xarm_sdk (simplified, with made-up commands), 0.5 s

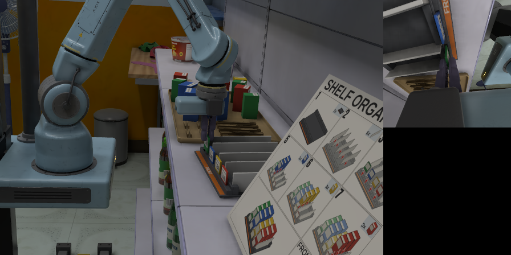R 409 -173 58, 0 0 -100, -99 -10 0, 4. Base. Camera 251 -1193 413, 11 94 -31, 99 -10 6
arm.set_servo_cartesian([408.5, -172.7, 58.2, 179.8, -0.1, -84.2])
arm.set_gripper_position(43)
base.move(0.0, 0.0, 0.0)

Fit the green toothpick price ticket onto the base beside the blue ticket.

arm.set_servo_cartesian([408.3, -172.5, 44.6, 179.9, -0.1, -84.2])
arm.set_gripper_position(0)
base.move(0.0, -0.2, 0.0)
